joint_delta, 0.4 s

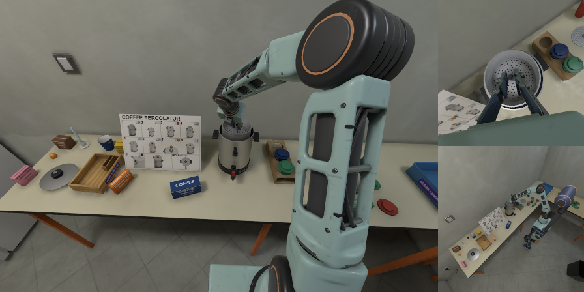R joints 8 31 31 103 -64 39 -95, 637 84 275, 51 -19 -84, -35 -94 0, 17. Torso joints 413. Base. Camera 1 138 772, 71 3 -71, 4 -100 0

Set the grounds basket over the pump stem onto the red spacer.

R480539475517424474581483 B500500500
